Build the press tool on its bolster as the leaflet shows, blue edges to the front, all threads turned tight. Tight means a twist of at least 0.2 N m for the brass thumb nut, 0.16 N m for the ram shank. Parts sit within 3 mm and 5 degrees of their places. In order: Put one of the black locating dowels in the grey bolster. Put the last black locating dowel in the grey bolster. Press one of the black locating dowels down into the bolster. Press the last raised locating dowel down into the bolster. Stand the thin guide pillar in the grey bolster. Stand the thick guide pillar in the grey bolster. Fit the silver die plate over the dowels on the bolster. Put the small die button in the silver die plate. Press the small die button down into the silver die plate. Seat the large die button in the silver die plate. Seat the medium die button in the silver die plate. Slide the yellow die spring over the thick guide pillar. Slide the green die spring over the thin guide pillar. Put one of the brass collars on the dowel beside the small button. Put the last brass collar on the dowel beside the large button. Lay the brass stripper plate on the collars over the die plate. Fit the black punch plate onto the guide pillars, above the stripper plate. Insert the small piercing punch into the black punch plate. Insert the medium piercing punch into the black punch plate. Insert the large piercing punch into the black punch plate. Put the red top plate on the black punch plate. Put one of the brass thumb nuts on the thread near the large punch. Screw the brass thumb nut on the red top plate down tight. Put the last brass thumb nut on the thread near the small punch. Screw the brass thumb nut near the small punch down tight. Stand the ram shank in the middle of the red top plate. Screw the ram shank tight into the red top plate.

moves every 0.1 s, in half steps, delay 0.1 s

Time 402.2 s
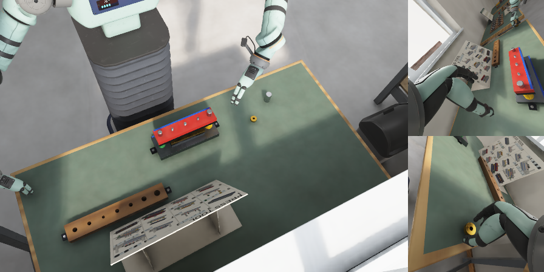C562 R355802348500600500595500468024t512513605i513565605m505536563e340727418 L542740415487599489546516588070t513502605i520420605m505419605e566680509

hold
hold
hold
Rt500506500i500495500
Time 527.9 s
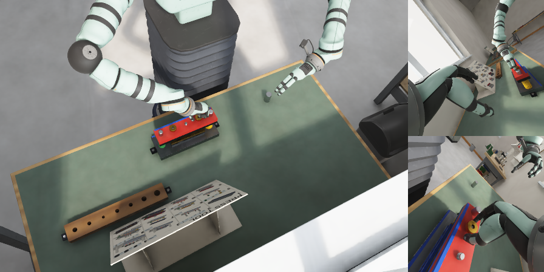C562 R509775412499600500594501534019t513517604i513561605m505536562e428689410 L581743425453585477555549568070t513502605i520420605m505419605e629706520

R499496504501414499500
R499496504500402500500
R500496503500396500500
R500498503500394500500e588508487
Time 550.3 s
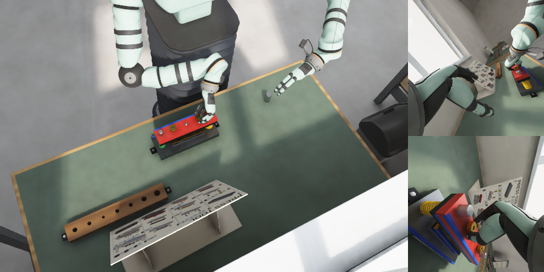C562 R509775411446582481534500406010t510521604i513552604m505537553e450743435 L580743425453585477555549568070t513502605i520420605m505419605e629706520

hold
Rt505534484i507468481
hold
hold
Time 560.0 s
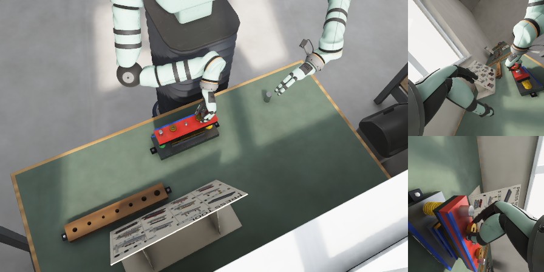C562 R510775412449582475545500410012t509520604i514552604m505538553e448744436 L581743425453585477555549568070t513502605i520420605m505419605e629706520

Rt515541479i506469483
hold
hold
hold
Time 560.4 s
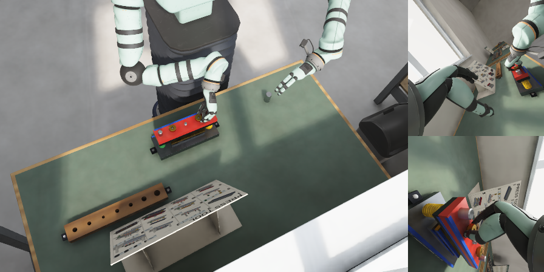C562 R511775412447582478539500408004t520527603i513550604m505538553e450746439 L581743425453585476555549568070t513502605i520420605m505419605e629706520

Rt498530483i507468480
hold
hold
hold
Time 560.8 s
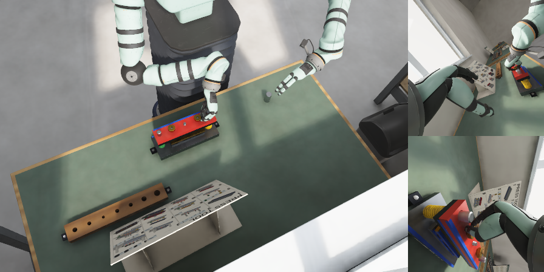C562 R511775412447582478539500408000t520530603i514548604m505538553e450746439 L581743425453585476555549568070t513502605i520420605m505419605e629706520

hold
Rt498527486i506472483m500500501
Rt495511495i502488494m500499504
Rt493491501i499509500m500499507
Rt493484502i499517501m500499507
Rt492481503i499519502
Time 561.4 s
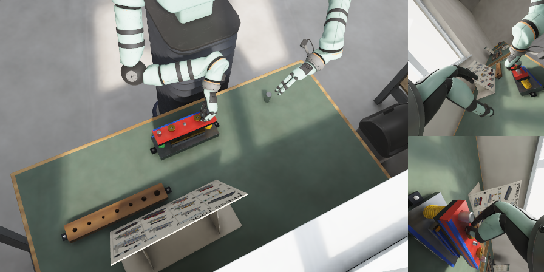C562 R511775412447582478538500408001t520530602i513551604m505537558e450746439 L581743425453585476555549568070t513502605i520420605m505419605e629706520

R490502499t491479502i500512501m500499503
Rt493485500i500503500m500500502
Rt497494500i500499500
R500494503t501503500
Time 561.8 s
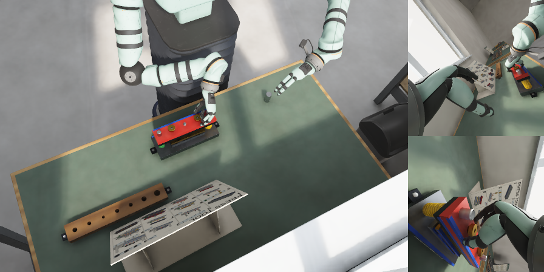C562 R510776412447582478538500408030t510508604i513566605m505536562e450746439 L580743425453585477555549568070t513502605i520420605m505419605e629706520

R500492503t503506500
R499492501
hold
hold
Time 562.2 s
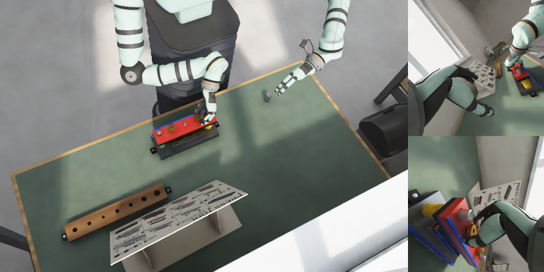C562 R510775412447582478538500408025t512513604i513565605m505537562e450746440 L581743425453585476555549568070t513502605i520420605m505419605e629706520

hold
hold
R499498501
hold
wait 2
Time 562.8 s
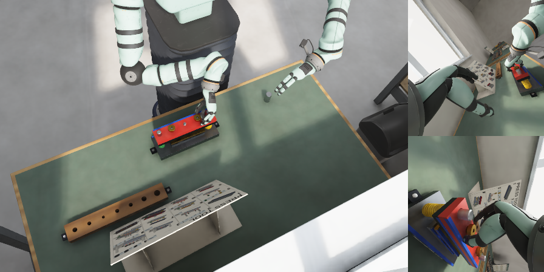C562 R510775412447582478538500408024t512513604i513565605m505537562e450746440 L581743425453585476555549568070t513502605i520420605m505419605e629706520

R496498502500492500500i500499500e490484478
R496498502500482500500t501510499i501490499m500500499
R496496502500474500500t500501500i500498500m499500500
R495496503501470499500t501508499i501492499m499500500
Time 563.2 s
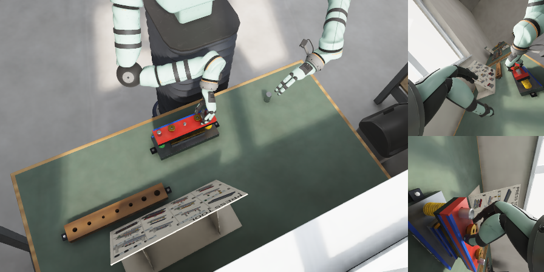C562 R510775412449582473547500412018t513518604i513560605m505537562e448743436 L581743425453585476555549568070t513502605i520420605m505419605e629706520

R493498502501468499500t500498500i500503500m500500501
R492498503500466500500
R492498503500464500500t499497501e470444455
R493498502501464501500t499499501
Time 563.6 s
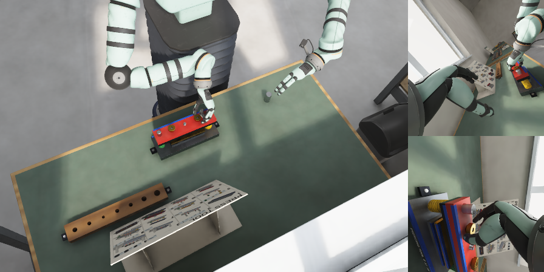C562 R509775412458582461568500426019t513517604i513561605m505537562e441734426 L581743425453585476555549568070t513502605i520420605m505419605e629706520

R494498500503478500500
Rt500501500
hold
hold
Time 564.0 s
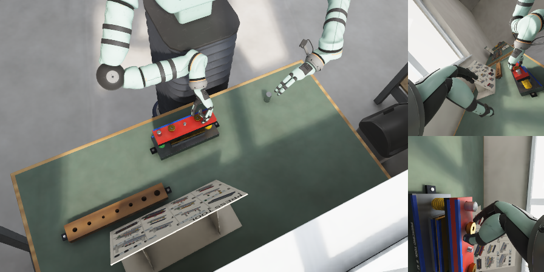C562 R509775412463582456577500436020t513516605i513562605m505537563e437726421 L580743425453585477555549568070t513502605i520420605m505419605e629706520

hold
hold
R499498501
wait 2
Rt500505500i500496500
hold
Rt500505500
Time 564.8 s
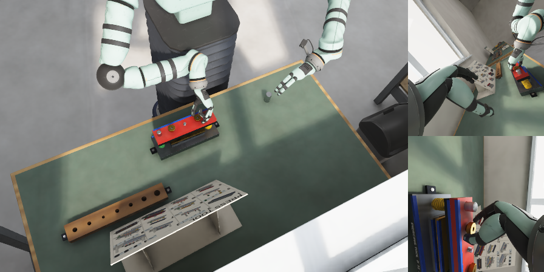C562 R509775412463582456577501436019t513517605i513562605m505537563e437726421 L581743425453585477555549568070t513502605i520420605m505419605e629706520

Rt500499500i500497501
R500498500i500497500
Rt500499500i500496500
Ri500494500
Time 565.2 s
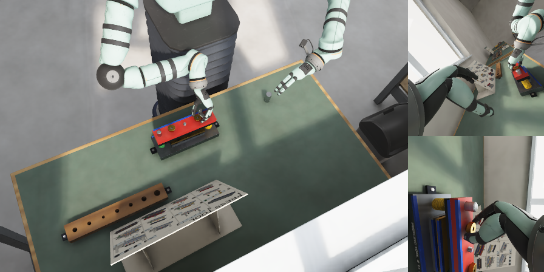C562 R509775412463582457577500436016t513519605i513558606m505537563e437726421 L580743425453585476555549568070t513502605i520420605m505419605e629706520

hold
hold
Rt501517496i502487495m500500499
Rt503531489i505474487m500500497
Rt505541481i507465479
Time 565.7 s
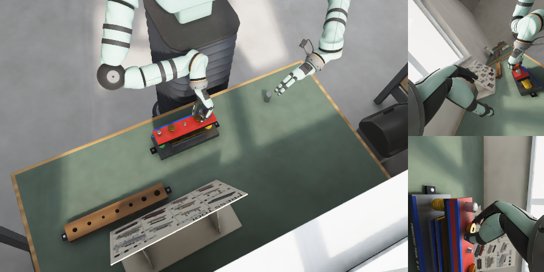C562 R509775412463582456577501436013t513519605i513553605m505537562e437726421 L581743425453585476555549568070t513502605i520420605m505419605e629706520

Rt504539481i507466479m500500497
Rt504539481i508465479m500500497
hold
Rm500500497
hold
R500496503
R503494503m500500498
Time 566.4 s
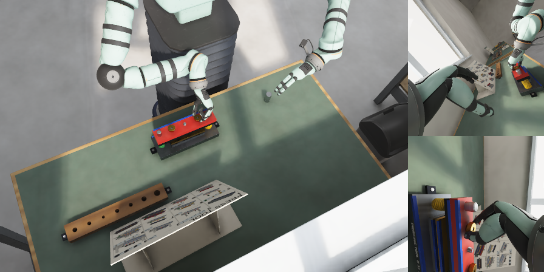C562 R509775412463582457577501436011t513521604i513552605m505537556e437726421 L580743425453585477555549568070t513502605i520420605m505419605e629706520

R504494504
R507494507
Rm500501498
R506494505
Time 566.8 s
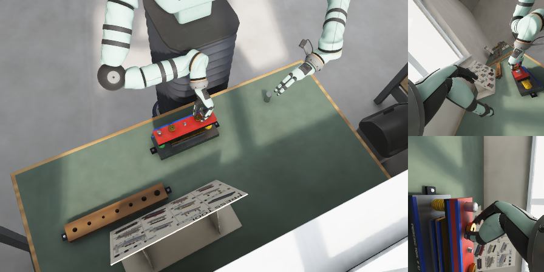C562 R509775412463582457577501436011t513521605i513552605m505537555e438727421 L580743425453585477555549568070t513502605i520420605m505419605e629706520

R504496504
hold
R503496503
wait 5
R501496501499510499500
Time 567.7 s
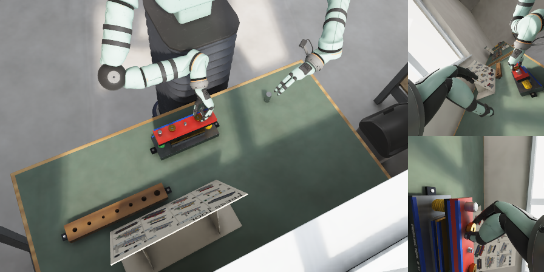C562 R509775412463582457577501436012t513521605i513552605m505538553e438727421 L580743425453585477555549568070t513502605i520420605m505419605e629706520

R500498500499522499500
R500498500500528500500
R501498499500530500500e526536528
R499498499499528501500
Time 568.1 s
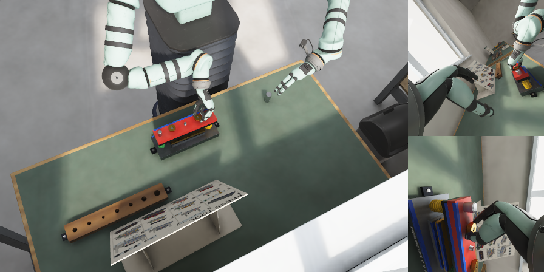C562 R509775412458582462567500426011t511521604i513552605m505538553e441732425 L581743425453585476555549568070t513502605i520420605m505419605e629706520

R499498499499524501500
R497498500500514500500
hold
hold
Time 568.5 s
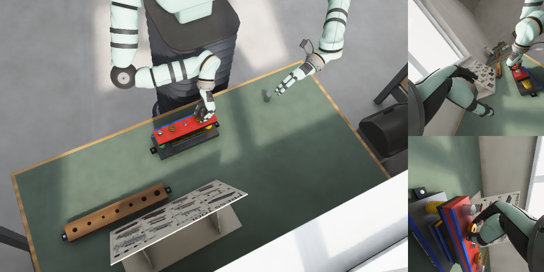C562 R509775412452582469554500416011t508521604i513552605m505538553e444738430 L581743425453585476555549568070t513502605i520420605m505419605e629706520

hold
hold
Rt510539481i507466479
R497498500
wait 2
R497498500501512501500t511539481i507467480
R497500500501520501500
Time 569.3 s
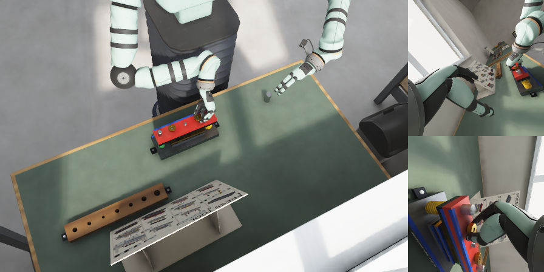C562 R509775412452582470553500415011t509520604i514551605m505538553e444738430 L581743425453585476555549568070t513502605i520420605m505419605e629706520

R497500500500514500500
hold
Rt513540480i507468481
hold
hold
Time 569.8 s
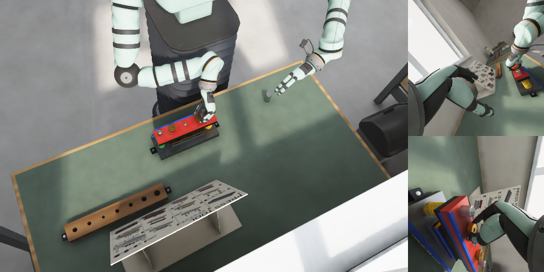C562 R510775411450582473547500412012t508520604i514551604m505538553e446742434 L581743425453585476555549568070t513502605i520420605m505419605e629706520

R497498503
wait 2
R497498500501510501500
R497498500501516501500t514540480
R497498503500512500500
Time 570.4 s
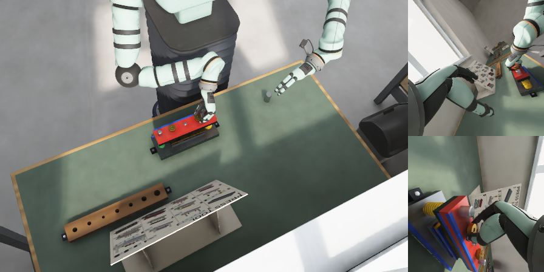C562 R509775411449582475545500411012t508520604i514551604m505538553e447743435 L581743425453585477555549568070t513502605i520420605m505419605e629706520

Re509504502
hold
hold
Rt515541479i507468482
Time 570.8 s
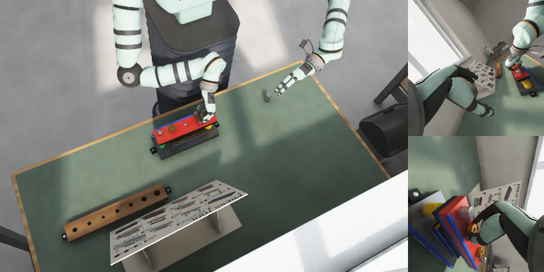C562 R509775411448582477541500409012t508520604i514551604m505538553e448744436 L581743425453585477555549568070t513502605i520420605m505419605e629706520

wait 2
R499498501501510501500
R497498500501518501500
Rt516541479
R497500500499506501500
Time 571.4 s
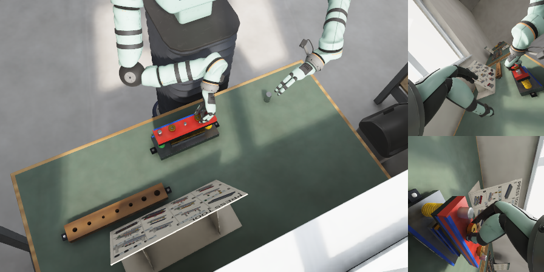C562 R509775411447582480536500407012t509520604i514551605m505538553e450746439 L581743425453585477555549568070t513502605i520420605m505419605e629706520

R493502499t506536481
Rt498531483i507468479
Rt498530484i507468480
Rt496521490i504478488m500500502
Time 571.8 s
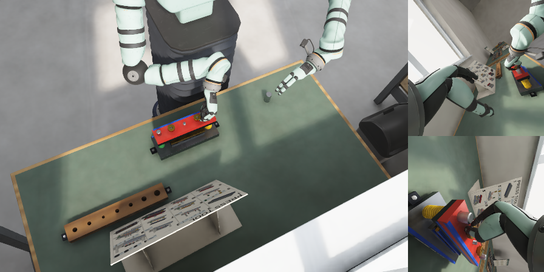C562 R511775412446582481534501406001t520529602i514548604m505538553e451747440 L581743425453585476555549568070t513502605i520420605m505419605e629706520

Rt494502499i501499498m500499503
Rt493487502i499515501m500499508
Rt492483502i498518501m500499504
Rt491480502i498518501m500500505
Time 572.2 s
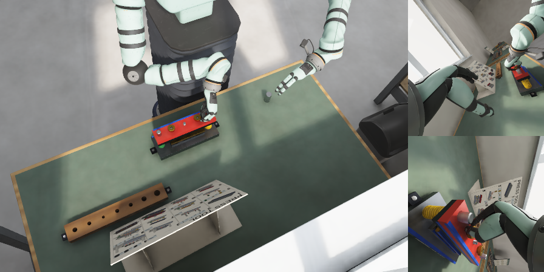C562 R511775412446582481534500406001t520530602i514551604m506537557e451747440 L581743425453585476555549568070t513502605i520420605m505419605e629706520

Rt490481501i499507500m500500503
Rt493487500
Rt499499500i500498500
R502494504t502504500m500500501
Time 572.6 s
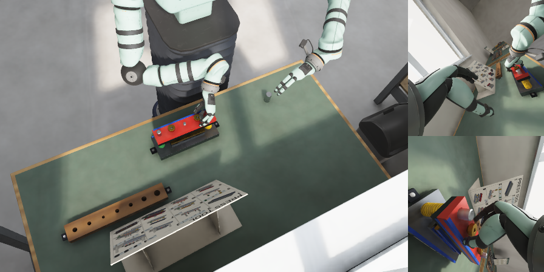C562 R509776411446582481533500406030t510509604i513566605m506537562e451747440 L580743425453585477555549568070t513502605i520420605m505419605e629706520

R500492503t503506500
R499492501
hold
hold
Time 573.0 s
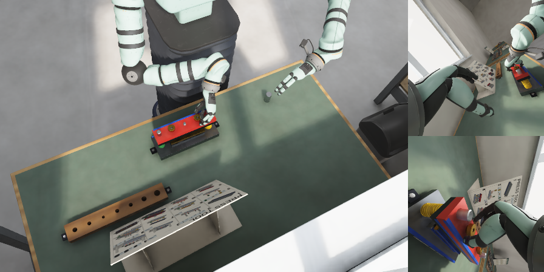C562 R509775412446582481533500406025t512513604i513565605m505536562e451747441 L581743425453585476555549568070t513502605i520420605m505419605e629706520

hold
hold
hold
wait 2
R497498503500490500500
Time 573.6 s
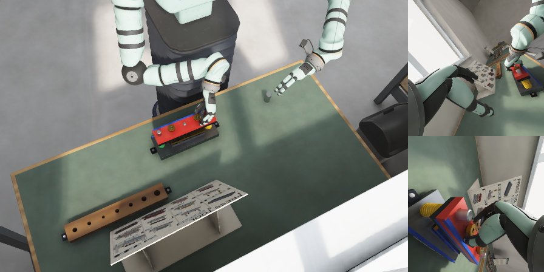C562 R509775411446582481533500406024t512514604i513565605m505536562e451747441 L581743425453585476555549568070t513502605i520420605m505419605e629706520

R496498502500480500500t501510499i501491499m500500499
R496498502500472500500t501501500i500499500m499500500
R495498503501468499500t501508499i501493499e470450444
R495498503501466499500t501520495i502482495m500500498
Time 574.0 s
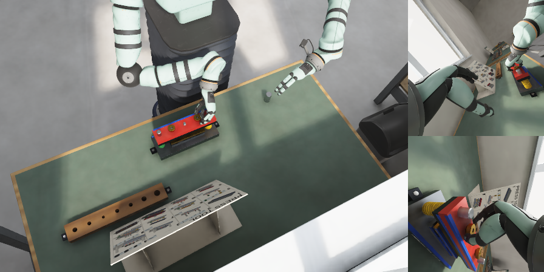C562 R509775412449582473546500411018t513517604i513560604m505536562e447742434 L581743425453585476555549568070t513502605i520420605m505419605e629706520

R495498503500462500500t502529490i503473490
R495496503500458500500t499496501i499508502m500500501
R493498502503460500500t498494501i500510502m500500502
R496498499503474500500t497493501i500510502
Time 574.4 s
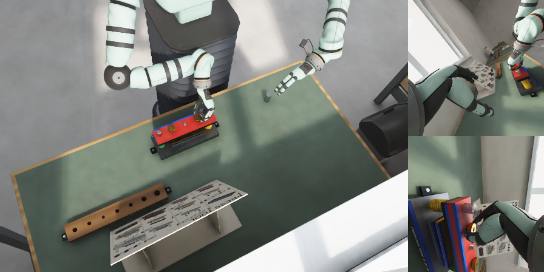C562 R509775412457582461566500425011t515522603i513554603m505536560e440731424 L581743425453585476555549568070t513502605i520420605m505419605e629706520

Ri500504501
Rt500499500i500499500
Rt500501500
R497496503
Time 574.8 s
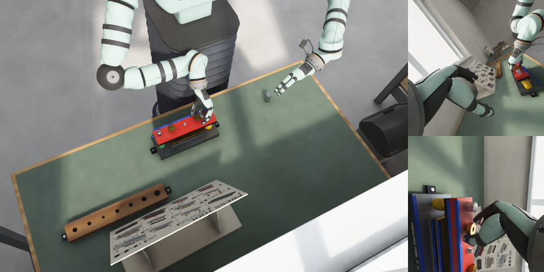C562 R509775412463582456577501437022t512515604i513564606m505536562e437726421 L580743425453585477555549568070t513502605i520420605m505419605e629706520

hold
Rt500503500i500497500
Rt500505500i500495500
Ri500495500
